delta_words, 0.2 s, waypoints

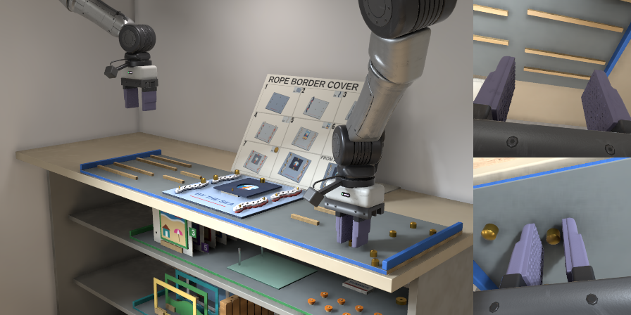R 213 389 1032, 0 100 0, -70 0 71, 22. L -257 217 1573, 0 100 0, -70 0 71, 67. Base. Camera 415, 0 22 97, 100 0 0

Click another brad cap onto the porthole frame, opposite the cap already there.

R down 4 B500500500
